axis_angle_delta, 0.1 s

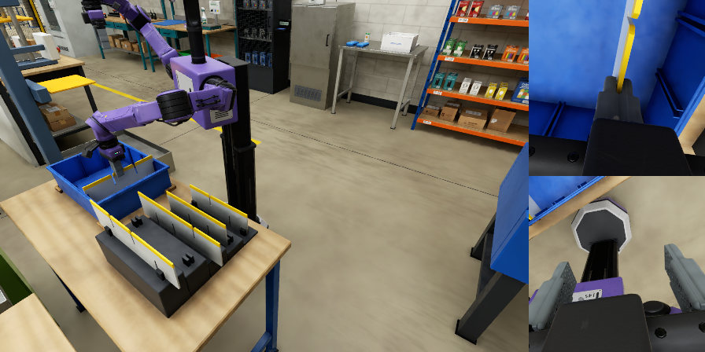R 379 -193 545, 0 0 -100, 0 -100 0, 94. L 506 151 137, 0 0 -100, -32 95 0, 4. Base. Camera 547 1238 763, -46 -68 -57, -83 56 -1

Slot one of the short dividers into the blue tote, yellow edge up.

right position: 0.0 0.0 0.0
left position: 0.0 0.0 -3.0; rotation: -0.32 -0.90 0.31 0.1; gripper: 0.0
base: 0.0 0.0 0.0
